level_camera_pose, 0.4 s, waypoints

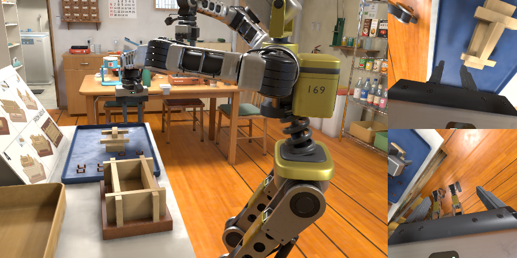R -25 148 1303, 0 100 0, 36 0 93, 110. L -211 357 1168, 0 100 0, -97 0 -23, 38. Camera 423, 1 31 95, 100 -2 0
R494537576500600500536500593110 L447589542500600500403500477038

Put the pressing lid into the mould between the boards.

L447587541500600500403500477038
